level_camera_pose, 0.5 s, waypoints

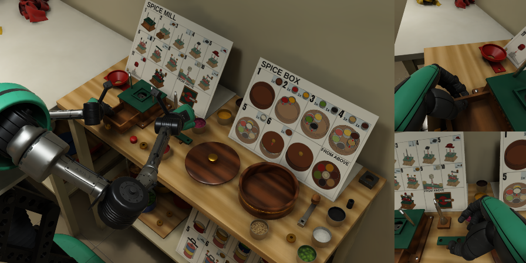R -79 1104 1122, -39 73 56, 82 0 57, 24, tips 15 20 125, 15 74 125, 7 43 74, -10 40 66, -21 39 60. L -312 1189 1231, 45 77 45, 76 -7 -65, 0, tips 15 -39 124, 24 -53 125, 5 -53 126, -10 -43 56, -22 -42 51. Base. Camera 1231, 0 72 69, 100 0 0
R480776531461573556582500557024t500500500i500500500m500500500r500500500l500500500 L422797558545577545576493435000t500500500i500500500m500500500r500500500l500500500 B500500500

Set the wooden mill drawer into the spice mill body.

Rl500500499 L426797562545577545576493436000t504470485i497513494m500517491r500501500
